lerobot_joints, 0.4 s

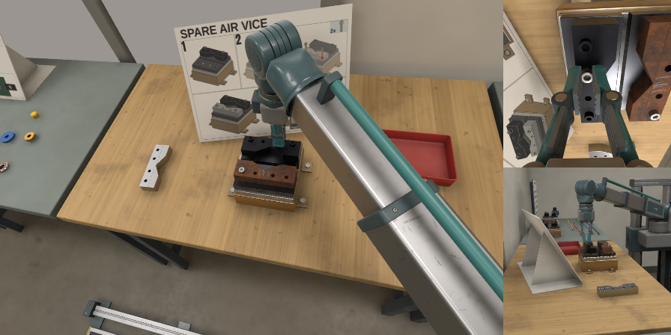R joints 47 103 166 166 0 -103 -48, 575 -564 127, 0 0 -100, -2 100 0, 10. Torso joints 549. Base. Camera 480 -184 638, 23 -48 -84, -96 -24 -12
{"j1.pos": 47.1, "j2.pos": 102.9, "j3.pos": 165.7, "j4.pos": 165.7, "j5.pos": 0.0, "j6.pos": -103.1, "j7.pos": -48.0, "grip.pos": 11, "t1.pos": 548.9, "forward.pos": 0.0, "left.pos": 0.0, "turn_left.pos": 0.0}

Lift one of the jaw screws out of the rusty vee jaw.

{"j1.pos": 47.1, "j2.pos": 102.8, "j3.pos": 165.6, "j4.pos": 165.6, "j5.pos": 0.0, "j6.pos": -103.0, "j7.pos": -48.0, "grip.pos": 23, "t1.pos": 548.8, "forward.pos": -0.2, "left.pos": 0.0, "turn_left.pos": 0.0}
